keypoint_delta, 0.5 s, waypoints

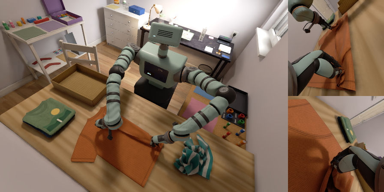R -150 764 394, 13 97 22, -96 7 26, 0, tips 16 42 101, 19 45 105, 7 46 105. L 161 769 309, 0 100 0, 100 0 5, 0, tips 13 -34 104, 18 -46 105, 2 -44 105. Base. Camera 794, 9 75 66, 99 -12 0

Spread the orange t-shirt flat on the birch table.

R500510499499501500499501500t503528480i497475485m497488493 L499504500499499499499499498t506462475i498527484m502512492 B500501500
